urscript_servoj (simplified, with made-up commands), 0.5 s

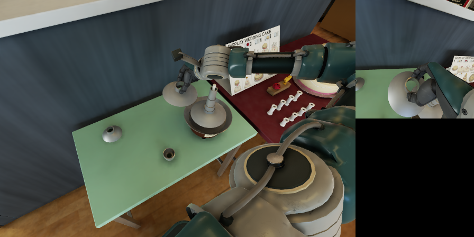R joints 57 97 -72 124 46 -49 95, 463 -381 330, 24 28 -93, 76 -65 0, 40, tips 15 19 124, 24 74 125, 7 74 125, -10 42 56, -22 42 51. Torso joints 813. Base. Head -41 54. Camera 107 -54 784, 44 -38 -81, -65 -76 0
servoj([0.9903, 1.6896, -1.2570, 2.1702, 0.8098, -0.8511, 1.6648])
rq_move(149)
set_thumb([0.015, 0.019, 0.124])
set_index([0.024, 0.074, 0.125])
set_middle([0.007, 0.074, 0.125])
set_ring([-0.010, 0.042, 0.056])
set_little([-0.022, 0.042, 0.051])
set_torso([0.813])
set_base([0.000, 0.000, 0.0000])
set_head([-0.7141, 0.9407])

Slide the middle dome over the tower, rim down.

servoj([1.0098, 1.9467, -1.3000, 2.0272, 1.2073, -0.5908, 1.2080])
rq_move(188)
set_thumb([0.017, 0.038, 0.120])
set_index([0.023, 0.066, 0.124])
set_middle([0.006, 0.064, 0.123])
set_ring([-0.011, 0.042, 0.057])
set_little([-0.022, 0.041, 0.051])
